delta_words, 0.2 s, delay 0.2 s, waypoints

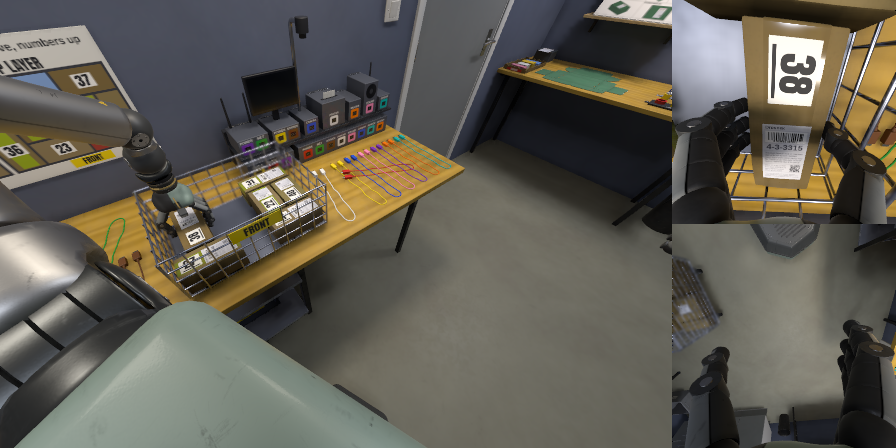R 453 220 113, 0 100 0, -54 0 84, 126, tips 0 -75 145, 23 74 147, 0 74 147, -23 74 147. L -431 539 468, -1 100 0, -79 -1 -61, 79, tips 0 51 145, 23 -45 147, 0 -46 147, -23 -46 147. Base. Head 29 49. Camera 615, 0 75 66, 100 0 0

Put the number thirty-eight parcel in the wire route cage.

R right 0 L left 4 up 13 near 3 tipnear 4 tipleft 6 open 3t500500500i500497500m500497500r500497500 B500500500
